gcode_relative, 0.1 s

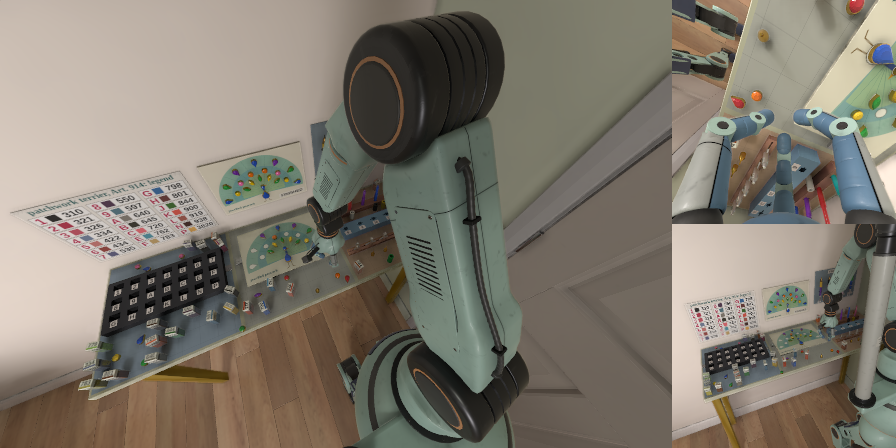R 363 56 880, 1 0 -100, 100 -6 1, 27, tips 0 -22 147, 19 10 147, -18 11 147. Base. Camera 38 179 1532, 54 -25 -81, -42 -91 0

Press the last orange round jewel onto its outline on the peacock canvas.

G91 G1 X-12.6 Y-3.6 Z-5.5 A0.0 B0.1 C-1.0 S26.9
